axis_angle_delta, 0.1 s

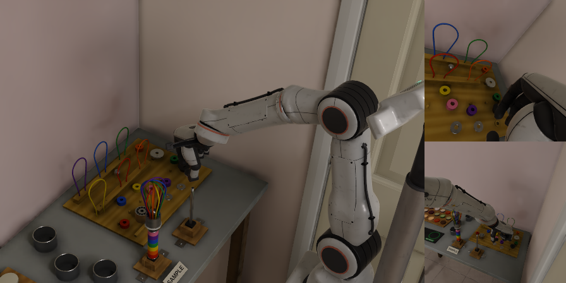R 587 -151 87, -1 0 -100, 76 -64 0, 13, tips 24 42 154, 25 91 157, 9 62 106, -14 57 94, -30 55 85. Base. Camera -148 1135 1395, 36 -69 -63, -86 -50 6

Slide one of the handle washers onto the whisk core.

position: 0.4 -0.7 -2.3; rotation: -0.07 -0.16 -0.98 2.5; gripper: 1.3; thumb: 0.1 0.0 0.0; index: 0.0 0.0 -0.1; middle: 0.0 0.0 0.0; ring: 0.0 0.0 0.0; little: 0.0 0.0 0.0
